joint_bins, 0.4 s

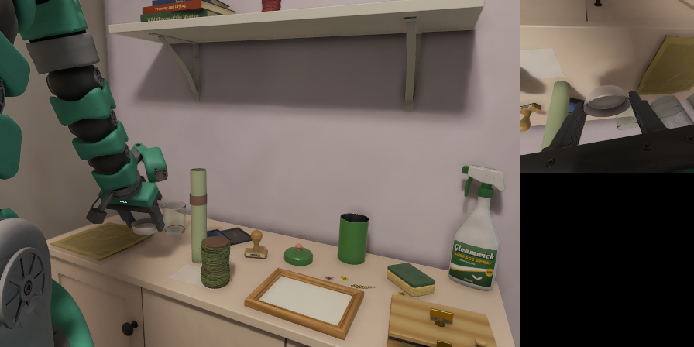R joints -62 11 -8 34 5 -7 23, 317 452 106, 39 40 -83, -71 71 0, 62. Torso joints 296. Camera 110 -325 404, 54 81 -22, 84 -55 3

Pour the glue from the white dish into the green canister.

134 115 117 131 159 141 148 134 128
